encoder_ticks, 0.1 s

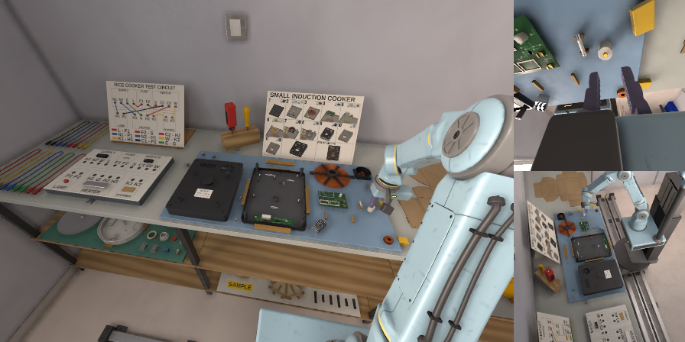R joints 18 25 3 111 -15 51 -27, 504 -124 68, 1 0 -100, 0 -100 0, 29. Torso joints 403. Base. Camera 23 198 597, 74 12 -67, 16 -99 0
2249,2332,2079,3310,1876,2626,1736,29,403,0,0,2048

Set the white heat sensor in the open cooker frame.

2245,2352,2079,3287,1874,2630,1739,29,403,0,0,2048
